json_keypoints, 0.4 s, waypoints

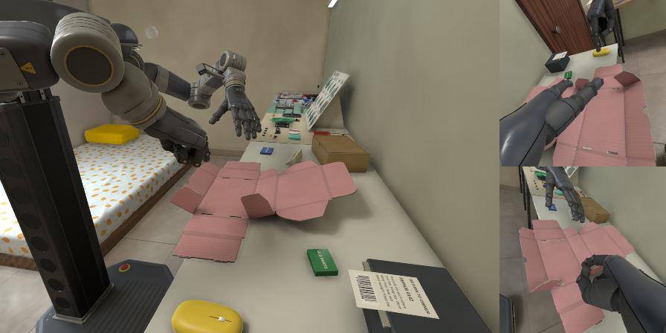R 434 -186 958, -20 19 -96, 69 72 0, 0, tips 33 78 95, 29 110 121, 5 40 64, -10 37 58, -22 37 55. L 461 95 944, -13 -17 -98, -54 84 -7, 50, tips 82 -81 82, 26 -141 98, 4 -152 103, -17 -142 100, -38 -123 85. Base. Camera 636 -590 1149, -15 91 -39, 99 17 1
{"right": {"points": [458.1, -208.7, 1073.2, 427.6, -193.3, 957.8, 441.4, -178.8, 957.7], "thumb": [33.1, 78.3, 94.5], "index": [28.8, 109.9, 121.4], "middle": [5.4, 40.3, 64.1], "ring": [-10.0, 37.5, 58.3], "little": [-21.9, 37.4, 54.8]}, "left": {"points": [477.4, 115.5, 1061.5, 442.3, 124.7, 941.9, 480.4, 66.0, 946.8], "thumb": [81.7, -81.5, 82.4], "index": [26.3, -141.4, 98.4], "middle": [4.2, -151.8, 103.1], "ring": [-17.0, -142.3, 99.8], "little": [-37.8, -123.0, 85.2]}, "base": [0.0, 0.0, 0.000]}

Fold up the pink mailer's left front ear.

{"right": {"points": [458.0, -208.6, 1073.2, 427.6, -193.2, 957.7, 441.4, -178.8, 957.7], "thumb": [33.3, 78.4, 94.7], "index": [28.8, 110.1, 121.3], "middle": [5.4, 40.4, 64.4], "ring": [-10.1, 37.5, 58.8], "little": [-21.3, 37.4, 54.8]}, "left": {"points": [477.4, 115.7, 1061.4, 454.5, 106.0, 943.3, 468.3, 84.8, 945.1], "thumb": [52.9, -89.1, 89.1], "index": [28.5, -125.4, 112.6], "middle": [4.9, -77.6, 117.7], "ring": [-14.5, -95.1, 115.4], "little": [-36.3, -95.7, 98.8]}}
